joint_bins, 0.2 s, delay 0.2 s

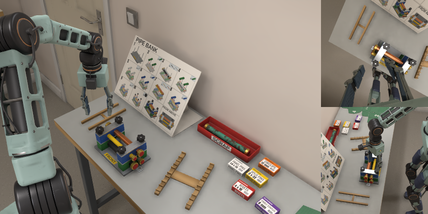R joints -64 33 -36 98 23 57 161, 429 309 192, 0 0 -100, 63 -78 0, 70. Torso joints 425. Base. Camera -139 -493 974, 59 51 -63, 66 -75 0

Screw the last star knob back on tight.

129 128 128 126 128 130 128 130 128 128 128 128
